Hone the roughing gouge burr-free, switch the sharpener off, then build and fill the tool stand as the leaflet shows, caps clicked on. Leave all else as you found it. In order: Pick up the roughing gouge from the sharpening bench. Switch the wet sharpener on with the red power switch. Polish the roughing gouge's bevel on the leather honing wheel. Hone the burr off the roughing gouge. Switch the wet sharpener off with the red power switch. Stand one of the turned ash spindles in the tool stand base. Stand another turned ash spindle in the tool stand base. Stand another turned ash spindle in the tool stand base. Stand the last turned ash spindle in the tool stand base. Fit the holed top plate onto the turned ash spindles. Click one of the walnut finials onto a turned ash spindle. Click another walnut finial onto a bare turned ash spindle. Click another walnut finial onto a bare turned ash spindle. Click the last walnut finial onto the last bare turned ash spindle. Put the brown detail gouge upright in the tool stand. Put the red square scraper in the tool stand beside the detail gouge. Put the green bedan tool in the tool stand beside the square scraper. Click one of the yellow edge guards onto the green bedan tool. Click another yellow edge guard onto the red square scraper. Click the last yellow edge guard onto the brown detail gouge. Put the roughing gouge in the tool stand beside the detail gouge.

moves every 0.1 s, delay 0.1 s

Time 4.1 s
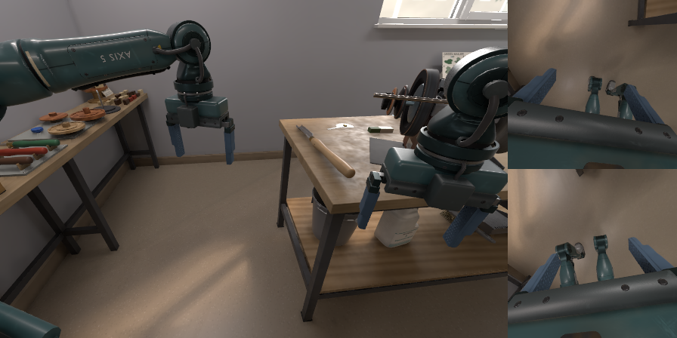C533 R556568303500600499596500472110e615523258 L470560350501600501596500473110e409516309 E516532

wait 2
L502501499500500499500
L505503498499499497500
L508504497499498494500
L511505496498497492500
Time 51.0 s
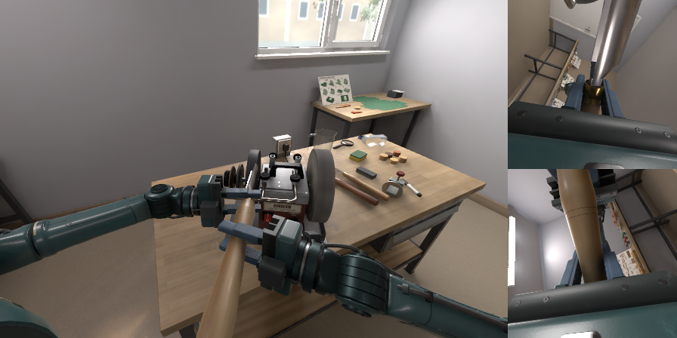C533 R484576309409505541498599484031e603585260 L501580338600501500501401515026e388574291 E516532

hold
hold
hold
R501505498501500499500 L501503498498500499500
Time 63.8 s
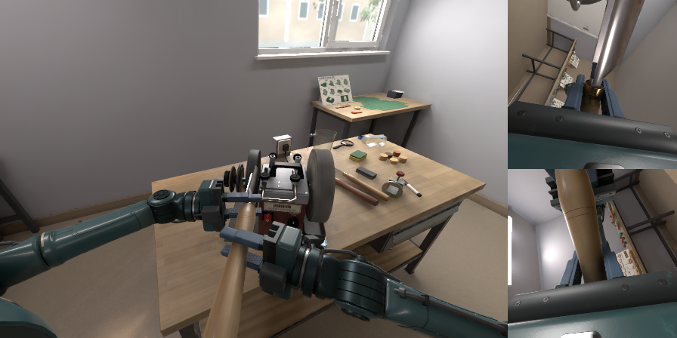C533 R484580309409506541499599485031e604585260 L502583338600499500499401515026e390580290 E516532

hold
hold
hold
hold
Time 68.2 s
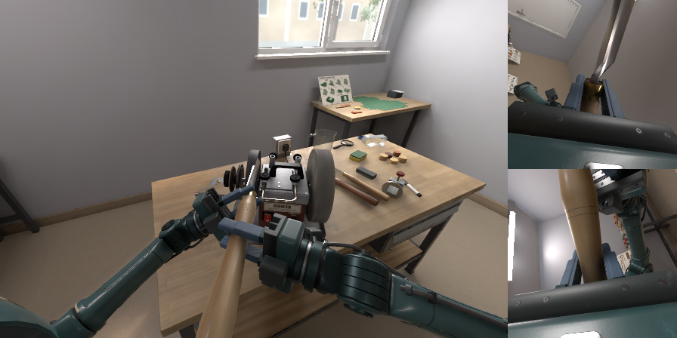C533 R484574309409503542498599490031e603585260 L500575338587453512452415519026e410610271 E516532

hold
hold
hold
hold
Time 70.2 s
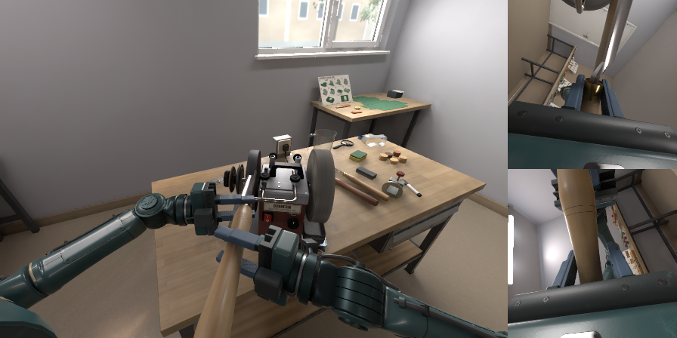C533 R483579307409504541498599486046e602589258 L498584336600502507501402519026e392591280 E516532

R500500500499500500460
R500500500499500500460
R500499499500500500460
R500501499500500500466
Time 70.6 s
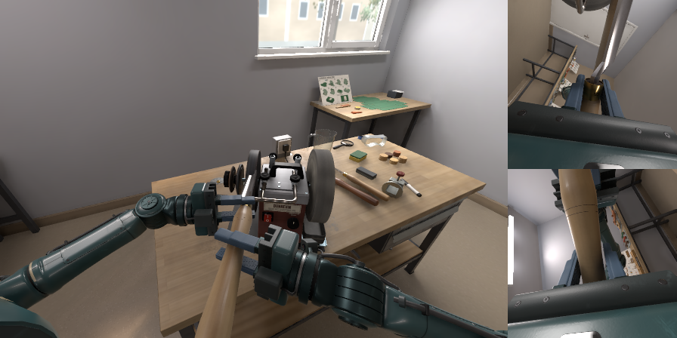C533 R483579307409505541498599485032e602589258 L498584336600502506501402517026e392591279 E516532

hold
hold
hold
hold
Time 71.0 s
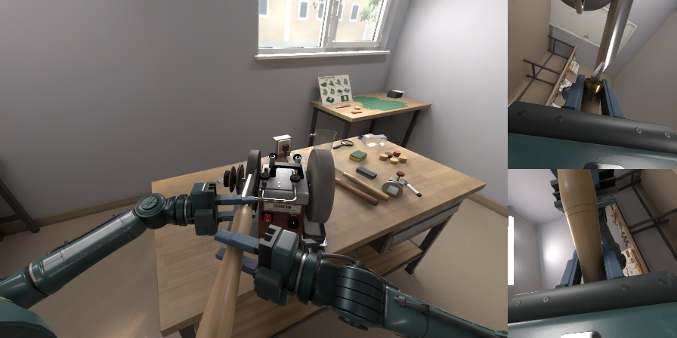C533 R483579307409505541498599484031e602589258 L498584336600502507501401517026e392591279 E516532

hold
hold
hold
hold
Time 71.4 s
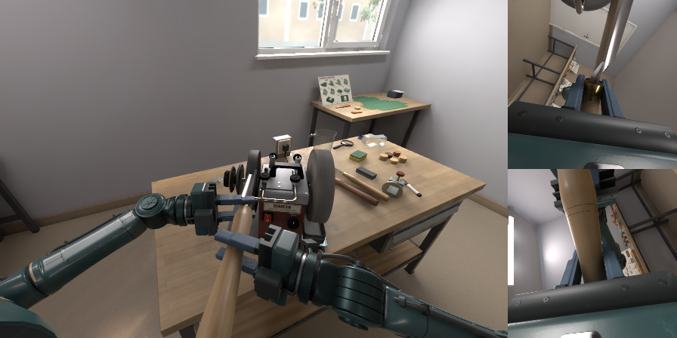C533 R483579307409505541498599484031e602589258 L498584336600502507501401517026e392591279 E516532

hold
hold
hold
hold
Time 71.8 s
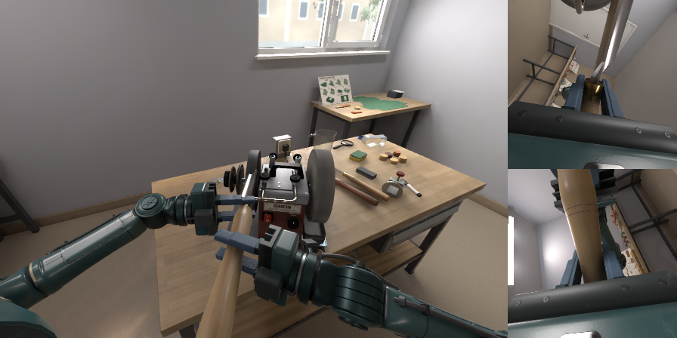C533 R483579307409505541498599484031e602589258 L498584336600502507501401517026e392591279 E516532

hold
hold
hold
hold
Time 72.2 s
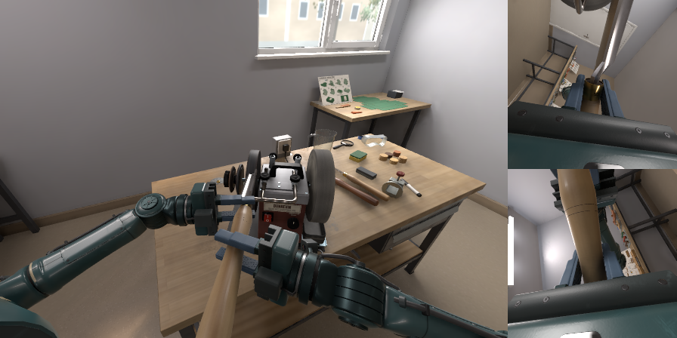C533 R483579307409505541498599484031e602589258 L498584336600502507501401517026e392591279 E516532

hold
hold
R501503503 L500501502498500500500
R502504505501500501500 L501503503498500501500
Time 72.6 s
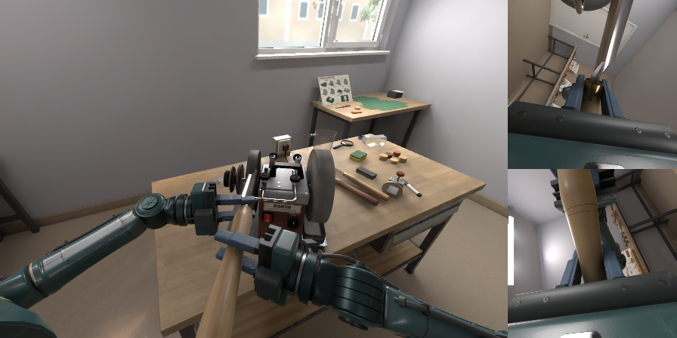C533 R483579307409505541498599484031e602589259 L498584337600502507501401517026e392591280 E516532

R502504505 L501503503
R501504503 L501501501
R501503503 L500502501
R501502503 L500502501
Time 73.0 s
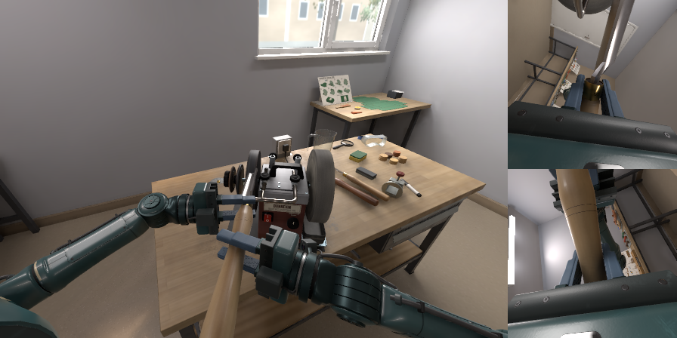C533 R483581309409504541497599485031e602589258 L498585338600502507501401517026e393592280 E516532

R501501503 L500502501
hold
hold
R500500502 L500502500
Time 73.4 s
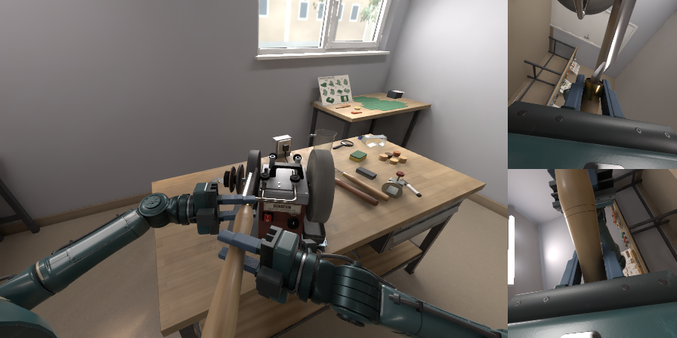C533 R483581309409503541497599485031e602589258 L499585338600503507501401517026e393592281 E516532

hold
hold
hold
hold
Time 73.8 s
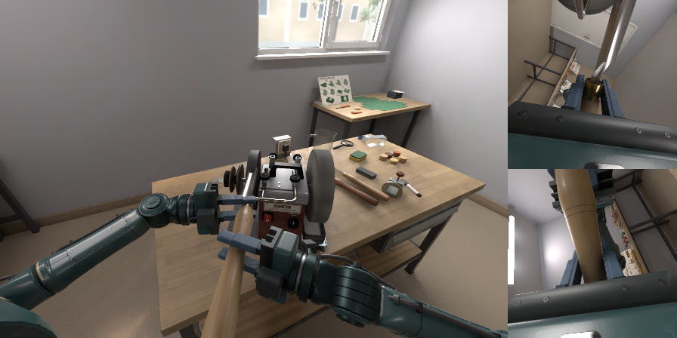C533 R483581309409504541497599485031e602589258 L499585338600503507501401517026e393592281 E516532

hold
hold
hold
hold
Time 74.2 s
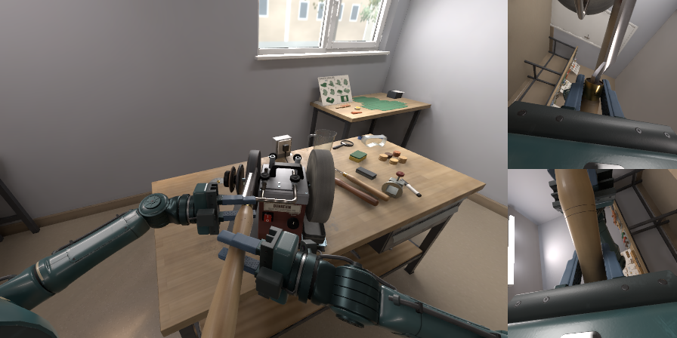C533 R483581309409504541497599485031e602589258 L499585338600503507501401517026e393592281 E516532

hold
hold
hold
hold
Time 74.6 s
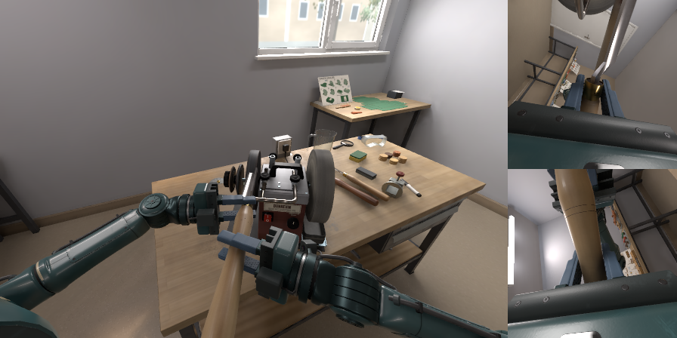C533 R483581309409504541497599485031e602589258 L499585338600503507501401517026e393592281 E516532

hold
hold
R500498502
hold
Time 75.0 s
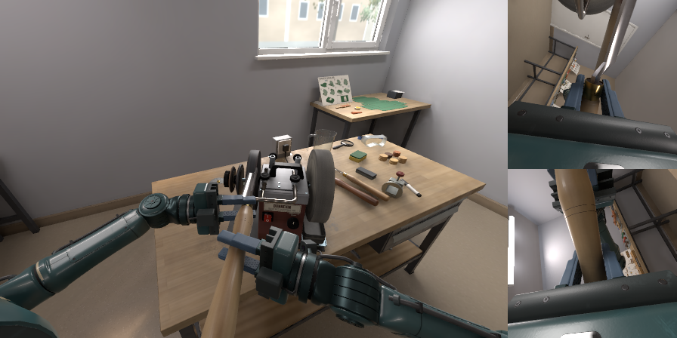C533 R483581309409504541497599485031e602589258 L499585338600503507501401517026e393592281 E516532

hold
hold
hold
hold
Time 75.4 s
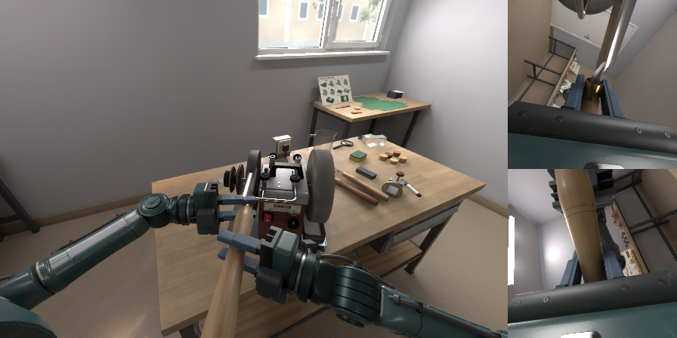C533 R483581309409504541497599485031e602589258 L499585338600503507501401517026e393592281 E516532

hold
hold
hold
hold
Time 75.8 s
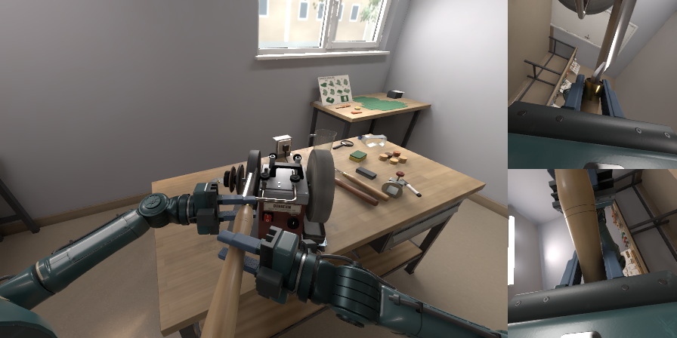C533 R483581309409504541497599485031e602589258 L499585338600503507501401517026e393592281 E516532

hold
hold
hold
hold
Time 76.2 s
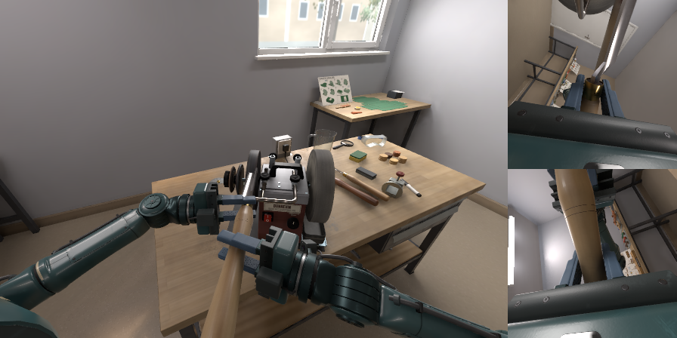C533 R483581309409504541497599485031e602589258 L499585338600503507501401517026e393592281 E516532

hold
hold
hold
hold
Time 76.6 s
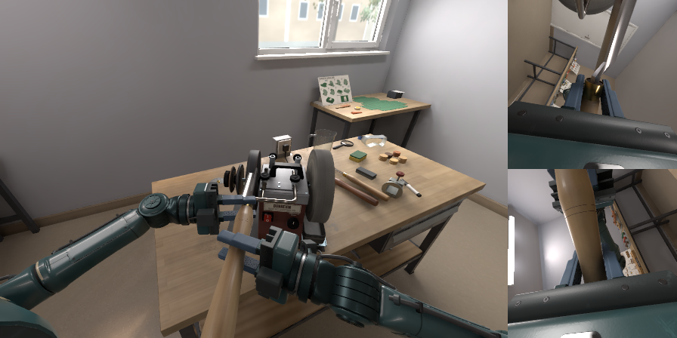C533 R483581309409504541497599485031e602589258 L499585338600503507502401517026e393592281 E516532

hold
hold
hold
hold
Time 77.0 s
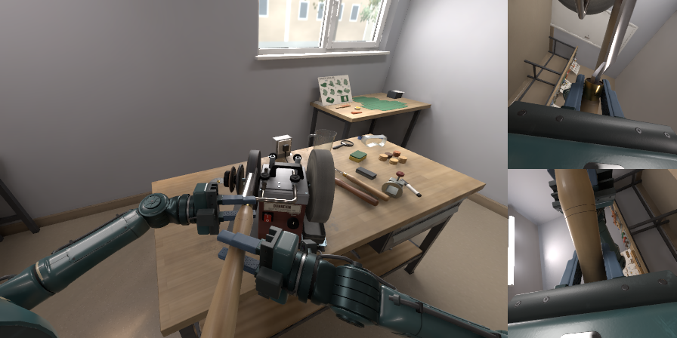C533 R483581309409504541497599485031e602589258 L499585338600503507501401517026e393592281 E516532

hold
hold
hold
hold
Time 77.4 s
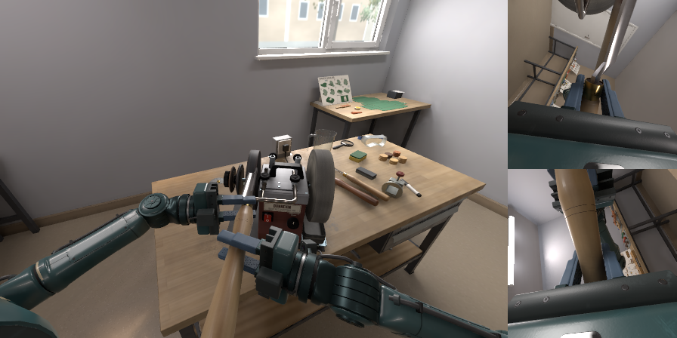C533 R483581309409504541497599485031e602589258 L499585338600503507501401517026e393592281 E516532

hold
hold
hold
L500501500
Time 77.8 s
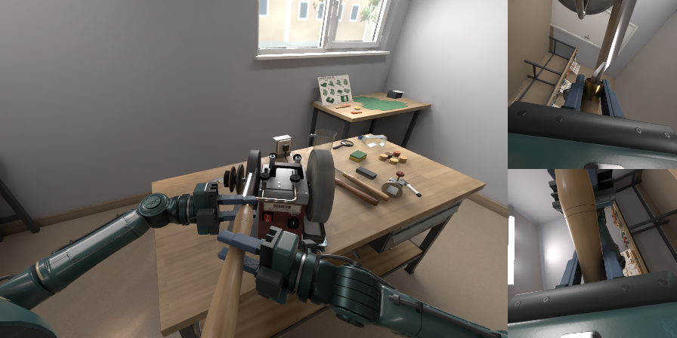C533 R483581309409504541497599485031e602589258 L499585338600503507501401517026e393592281 E516532

hold
hold
hold
hold
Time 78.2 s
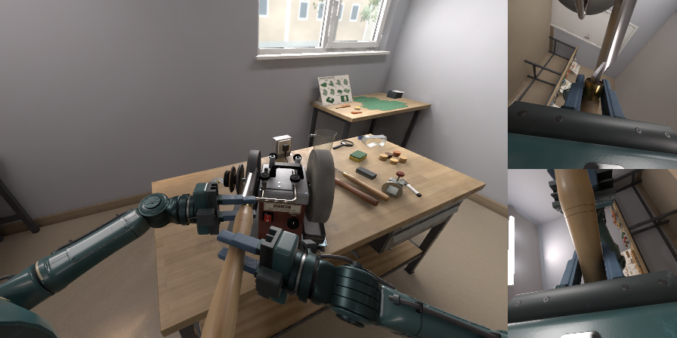C533 R483581309409504541497599485031e602589258 L499585338600503507502402517026e393592281 E516532

hold
hold
hold
hold
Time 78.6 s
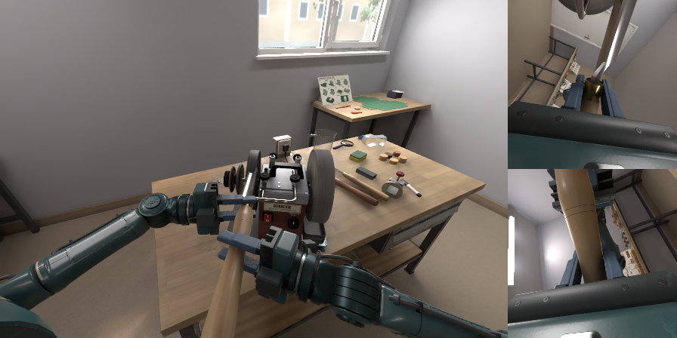C533 R483581309409504541497599485031e602589258 L499585338600503507502402517026e393592281 E516532

hold
hold
hold
hold
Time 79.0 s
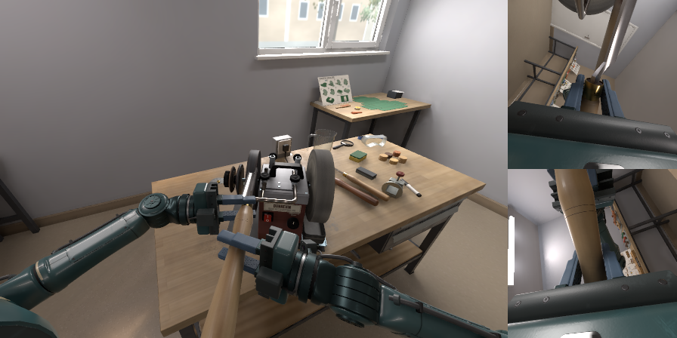C533 R483581309409504541497599485031e602589258 L499585338600503507502402517026e393592281 E516532

hold
hold
hold
hold
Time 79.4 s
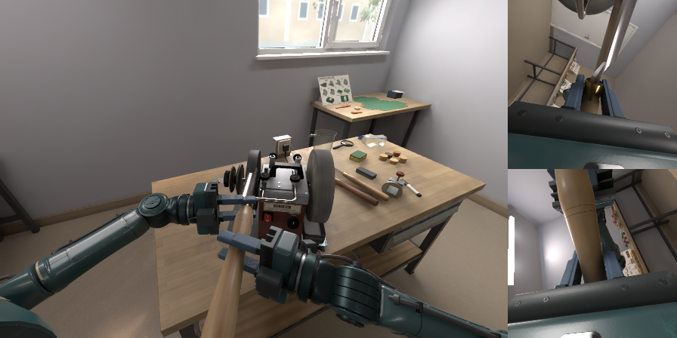C533 R483581309409504541497599485031e602589258 L499585338600503507502402517026e393592281 E516532

hold
hold
hold
hold
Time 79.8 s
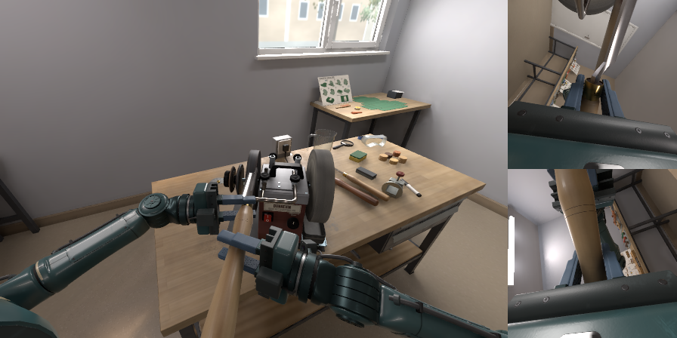C533 R483581309409504541497599485031e602589258 L499585338600503507502402517026e393592281 E516532

hold
hold
hold
hold
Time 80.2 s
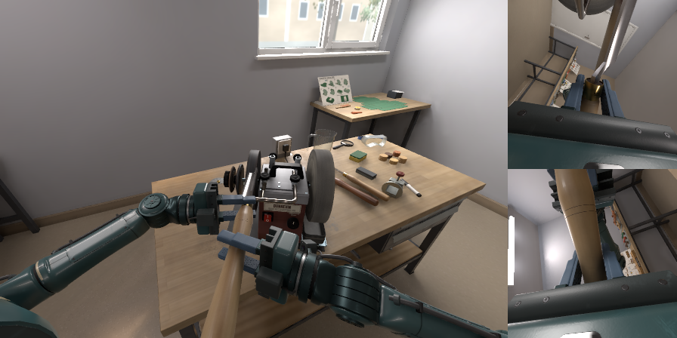C533 R483581309409504541497599485031e602589258 L499585338600503507502402517026e393592281 E516532

hold
hold
hold
R501499503
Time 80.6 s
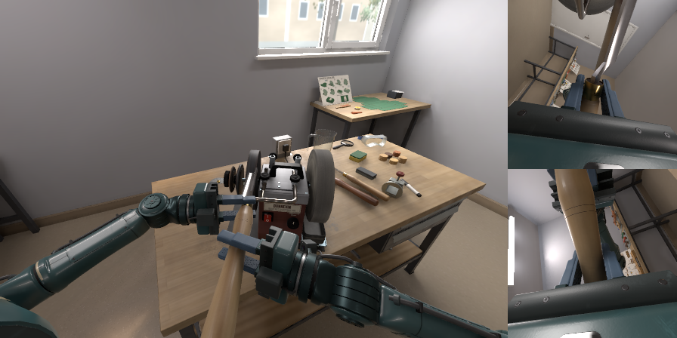C533 R483581309409504541497599485031e602589258 L499585338600503507502402517026e393592281 E516532

hold
hold
hold
hold
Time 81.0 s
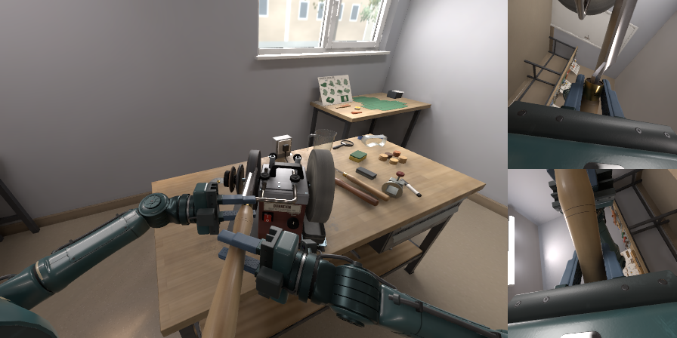C533 R483581309409504541497599485031e602589258 L499585338600503507502402517027e393592281 E516532

hold
hold
hold
hold
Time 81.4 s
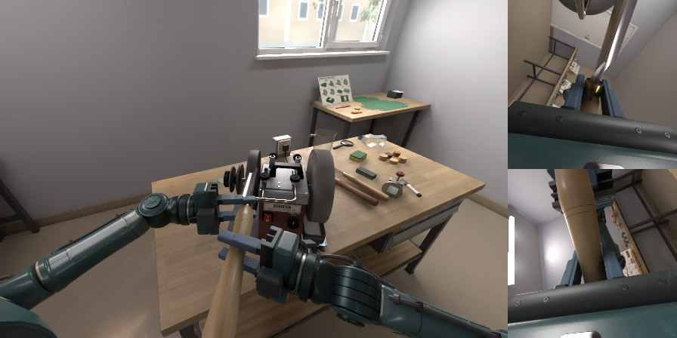C533 R483581309409504541497599485031e602589258 L499585338600503507502402518027e393592281 E516532

hold
hold
hold
hold
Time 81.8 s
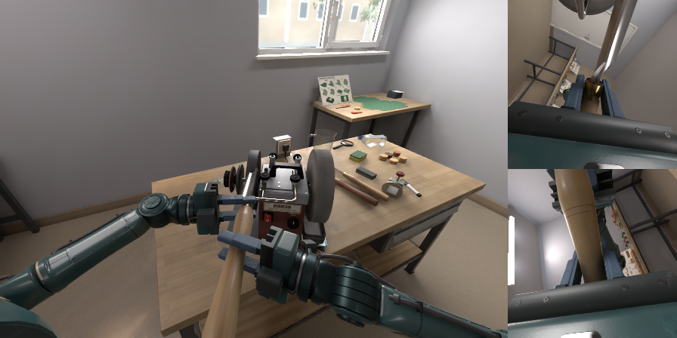C533 R483581309409504541497599485031e602589258 L499585338600503507502402518027e393592281 E516532

hold
hold
hold
hold
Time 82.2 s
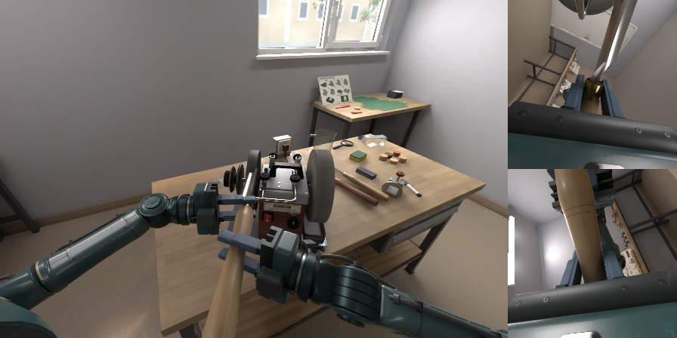C533 R483581309409504541497599485031e602589258 L499585338600503507502402518027e393592281 E516532

hold
hold
hold
hold
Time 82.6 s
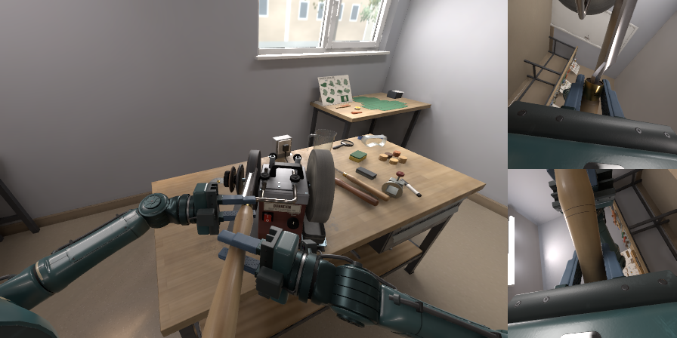C533 R483581309409504541497599485031e602589258 L499585338600503507502402518027e393592281 E516532

hold
hold
hold
R500498502
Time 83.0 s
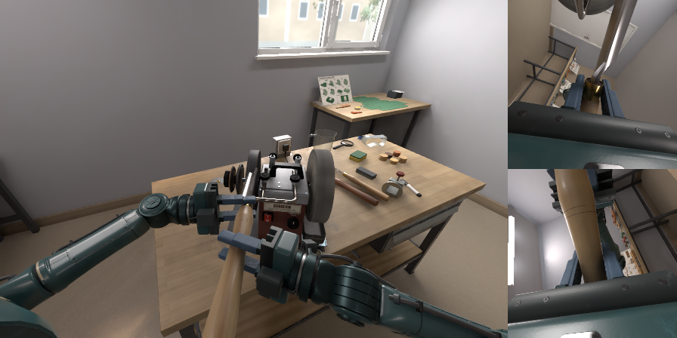C533 R483581309409504541497599485031e602589258 L499585338600503507501402517027e393592281 E516532

hold
hold
hold
hold
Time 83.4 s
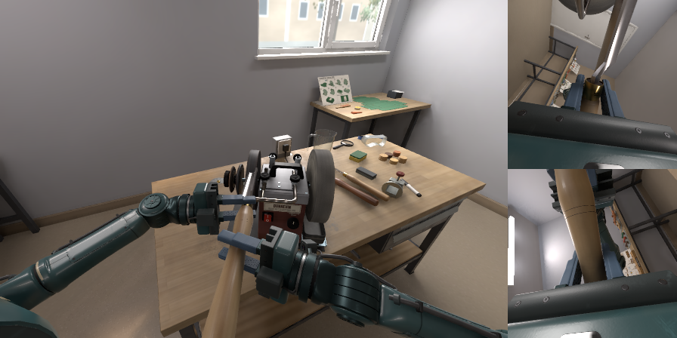C533 R483581309409504541497599485031e602589258 L499585338600503507502402517027e393592281 E516532

hold
hold
hold
hold
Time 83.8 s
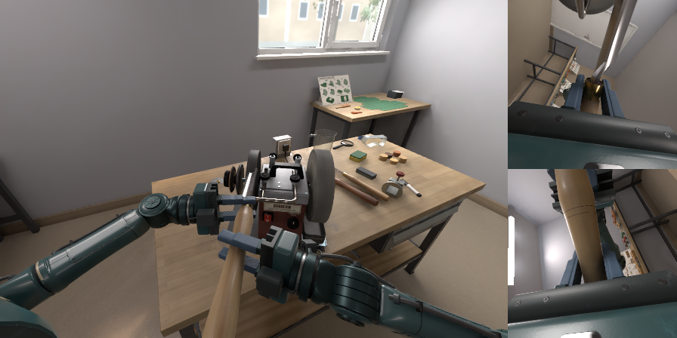C533 R483581309409504541497599485031e602589258 L499585338600503507501402517027e393592281 E516532

hold
hold
hold
R500498502 L500500500
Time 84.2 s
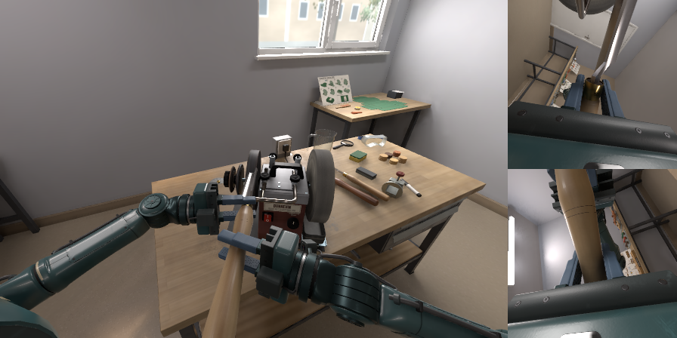C533 R483581309409504541497599485031e602589258 L499585338600503507502402517027e393592281 E516532

R500493502 L500495500
R500488502501500499500 L500490500
R500485501505500499500 L500487500499500499500
R500485500508500499500 L500486499499500499522
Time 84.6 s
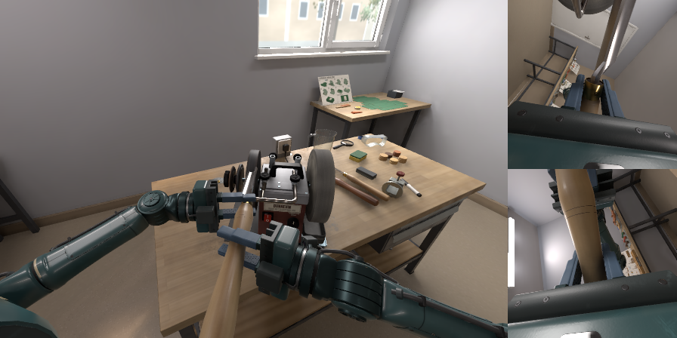C533 R483578309409505541498599484031e602587260 L499583338600503507502402518026e392590281 E516532

R500488500 L500490499
R500494500505500500500
R500497499503500500500
hold
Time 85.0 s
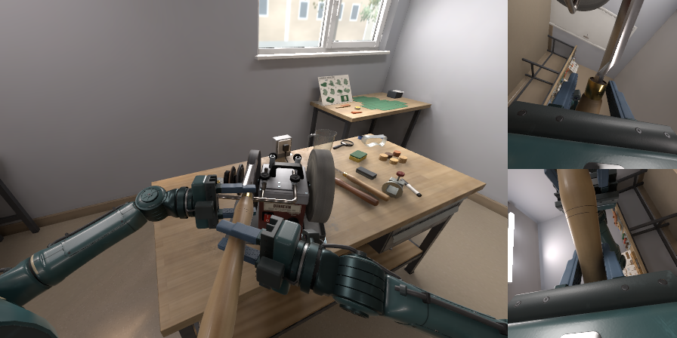C533 R483576309409503541499599489031e602586260 L499580338600502507501402519048e392589282 E516532

hold
L500499500500500498500
L501498500501500492500
L502497499502499487500
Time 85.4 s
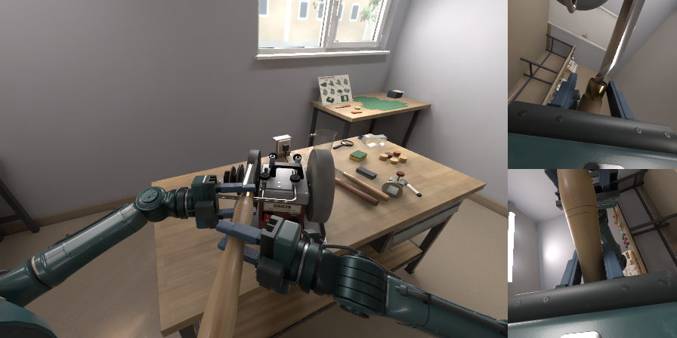C533 R483575309409503541499599489031e602586260 L499580338600497507496402519048e394592281 E516532

R500499500 L502496499501498485500
L501496499499498484500
L500497500498498484500
L499497500499498484500
